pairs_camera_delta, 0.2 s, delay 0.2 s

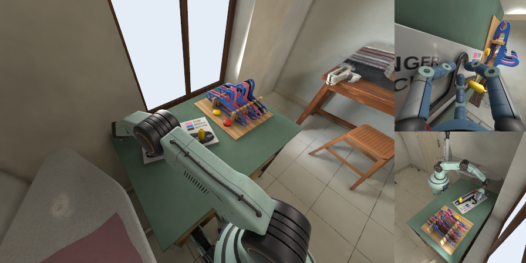R -184 -11 843, 65 -2 76, 67 -46 -59, 20, tips 0 -18 147, 15 9 147, -15 9 147. Base. Camera 668, 0 -66 -75

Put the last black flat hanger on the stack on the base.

position x=+12 y=-4 z=+3 grip=+1 thumb thumb_x=+0 thumb_y=+0 thumb_z=+0 index index_x=+0 index_y=+0 index_z=+0 middle middle_x=+0 middle_y=+0 middle_z=+0 | base forward=+0 left=+0 turn_left=+0.0
